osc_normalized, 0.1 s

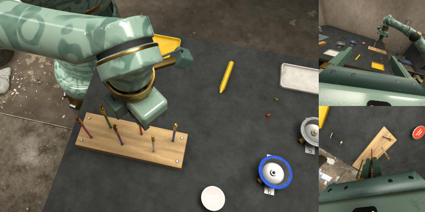R 681 -151 138, 1 1 -100, 100 6 1, 7. L 455 259 241, 67 -74 -10, -74 -67 6, 110. Camera 861 -238 627, -32 24 -92, 60 80 0

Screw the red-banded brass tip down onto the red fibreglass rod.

[0.000, 0.000, 0.000, -0.006, -0.007, 0.338, 0.75, 0.000, 0.000, 0.000, 0.000, 0.000, 0.000, -1.00]
